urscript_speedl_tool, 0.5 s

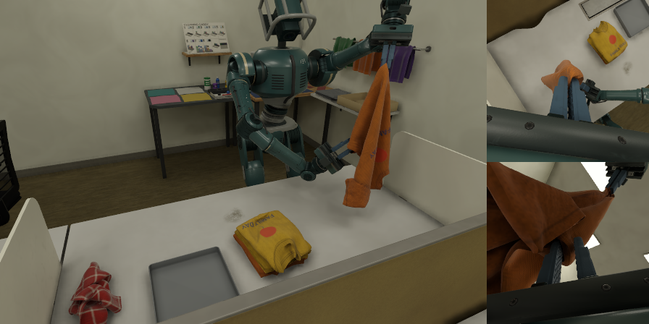R 372 420 946, 53 -75 -40, -59 -67 45, 19. L 438 152 940, -18 87 -46, -93 0 37, 4. Base. Camera 706, 0 46 89, 100 0 0

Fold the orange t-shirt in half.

speedl(in_tool([0.000, 0.001, -0.001, 0.00, 0.00, 0.00]), a=5) # right
rq_move(232) # right
speedl(in_tool([0.000, 0.000, 0.000, 0.00, 0.00, 0.00]), a=5) # left
rq_move(255) # left
set_base([0.000, 0.000, 0.000])
